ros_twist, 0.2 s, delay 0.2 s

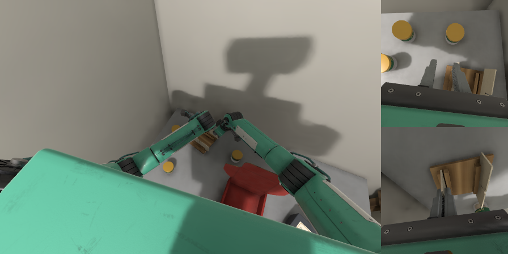R 665 29 93, 14 32 -94, -91 42 0, 2. L 577 178 172, 18 46 -87, 92 -38 -1, 30. Base. Camera 126 22 916, 54 16 -83, 29 -96 0

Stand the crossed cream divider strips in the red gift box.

right_twist: {linear: {x: -0.081, y: -0.178, z: 0.138}, angular: {x: 0.57, y: 0.10, z: -0.62}}
right_gripper: {position: 0.003}
left_twist: {linear: {x: 0.000, y: -0.004, z: 0.001}, angular: {x: 0.00, y: 0.00, z: 0.00}}
left_gripper: {position: 0.030}
cmd_vel: {linear: {x: 0.000, y: 0.000}, angular: {z: 0.00}}
